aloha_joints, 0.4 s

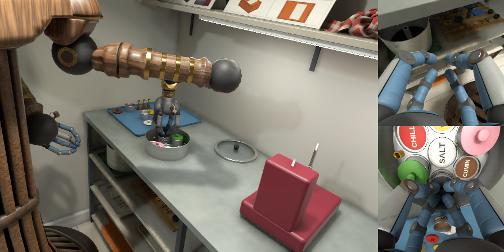R joints 65 89 -108 122 79 -76 -31, 548 -315 886, 0 0 -100, 0 100 0, 13, tips 0 -16 178, 20 0 179, 0 16 178, -14 0 178. L joints 81 -57 -16 134 40 -108 19, 350 66 763, 57 -66 -49, -32 -73 60, 29, tips 0 25 178, 24 0 178, 0 -24 178, -24 0 178. Torso joints 323. Base. Camera -539 -890 1495, 84 35 -42, 43 -89 12
[1.415, -1.002, -0.287, 2.340, 0.693, -1.878, 0.325, 0.15, 0.000, 0.025, 0.178, 0.024, 0.000, 0.178, 0.000, -0.024, 0.178, -0.024, 0.000, 0.178, 1.142, 1.549, -1.877, 2.136, 1.382, -1.324, -0.549, 0.07, 0.000, -0.016, 0.178, 0.020, 0.000, 0.179, 0.000, 0.016, 0.178, -0.014, 0.000, 0.178, 0.323, 0.000, 0.000, 0.000]

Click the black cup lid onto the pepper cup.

[1.415, -1.002, -0.287, 2.340, 0.693, -1.879, 0.325, 0.15, 0.000, 0.025, 0.179, 0.024, 0.000, 0.179, 0.000, -0.024, 0.179, -0.025, 0.000, 0.179, 1.141, 1.559, -1.861, 2.142, 1.398, -1.335, -0.547, 0.09, 0.000, -0.016, 0.178, 0.021, 0.000, 0.179, 0.000, 0.021, 0.179, -0.016, 0.001, 0.179, 0.323, 0.000, 0.000, 0.001]
